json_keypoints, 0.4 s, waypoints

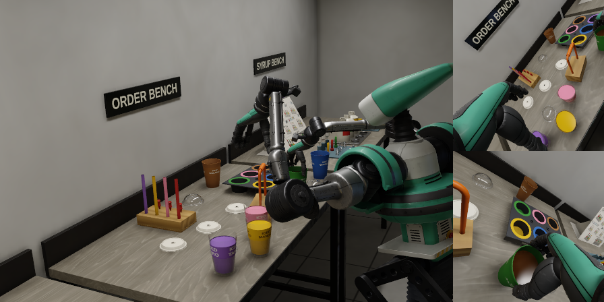R 605 -49 135, 0 0 -100, 100 -1 0, 78, tips 16 3 125, 21 95 126, 3 96 125, -13 93 121, -27 92 108. L 342 386 366, 0 0 -100, -100 0 0, 96, tips 15 12 123, 21 -106 124, 4 -106 125, -13 -107 122, -28 -104 102. Base. Camera -778 1352 751, 77 -58 -26, -62 -79 -5
{"right": {"points": [605.2, -49.3, 255.3, 556.4, -48.7, 135.3, 654.0, -49.7, 135.3], "thumb": [16.3, 2.8, 124.6], "index": [21.0, 95.2, 125.8], "middle": [3.4, 95.6, 125.3], "ring": [-13.2, 92.6, 121.3], "little": [-27.2, 91.8, 108.3]}, "left": {"points": [342.3, 385.9, 486.0, 284.2, 385.7, 366.1, 400.2, 385.7, 366.0], "thumb": [15.1, 12.0, 123.1], "index": [21.1, -105.7, 124.2], "middle": [4.0, -106.2, 125.3], "ring": [-12.6, -106.9, 121.5], "little": [-28.1, -104.4, 102.2]}, "base": [0.0, 0.0, 0.000]}

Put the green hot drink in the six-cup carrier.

{"right": {"points": [595.4, -119.3, 302.0, 553.8, -116.5, 182.2, 636.1, -122.3, 181.9], "thumb": [15.1, 32.4, 122.5], "index": [20.0, 80.3, 126.9], "middle": [3.8, 84.2, 125.2], "ring": [-12.2, 87.1, 121.4], "little": [-27.1, 91.7, 108.6]}, "left": {"points": [341.4, 385.8, 486.3, 283.3, 385.7, 366.3, 399.3, 385.7, 366.3]}}
